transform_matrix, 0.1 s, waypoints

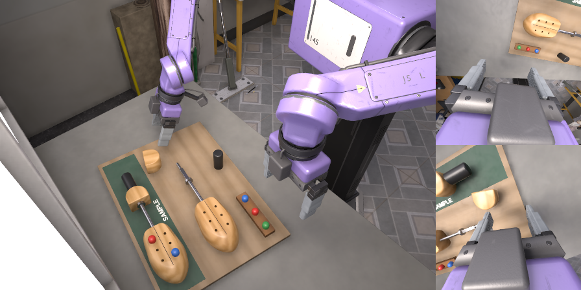R 597 -131 86, 34 -7 -94, -22 -98 0, 74. L 508 294 265, 0 0 -100, 0 -100 0, 94. Base. Camera 787 528 792, -32 -57 -76, -86 52 -2
right matrix: 0.915 -0.221 0.337 0.597 -0.208 -0.975 -0.074 -0.131 0.345 -0.003 -0.939 0.086; gripper: 0.074
left matrix: 1.000 0.000 0.001 0.508 0.000 -1.000 0.000 0.294 0.001 0.000 -1.000 0.265; gripper: 0.094
base: 0.000 0.000 0.000

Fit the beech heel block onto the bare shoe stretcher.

right matrix: 0.937 -0.057 0.344 0.621 -0.054 -0.998 -0.017 -0.108 0.345 -0.002 -0.939 0.086
